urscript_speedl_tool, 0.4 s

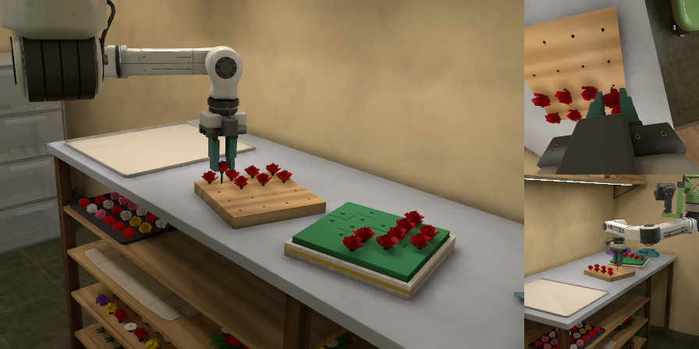R -74 386 1153, 0 100 0, -88 0 -47, 29. Base. Camera 484, 1 33 94, 100 -4 0

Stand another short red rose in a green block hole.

speedl(in_tool([0.190, -0.100, -0.055, 0.01, 0.01, -0.27]), a=5)
rq_move(180)
set_base([0.000, 0.000, 0.000])
